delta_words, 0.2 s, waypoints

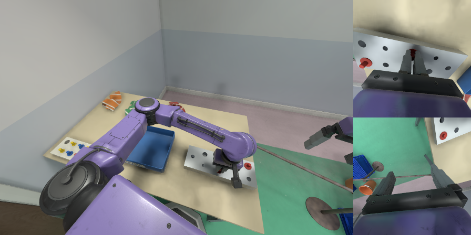R 485 351 170, 0 100 0, -88 0 47, 94. L 189 532 178, 0 100 0, -96 0 27, 11. Base. Head 28 48. Camera 1391, 0 74 67, 100 0 0

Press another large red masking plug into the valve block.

R right 0 L down 3 close 11 B500500500
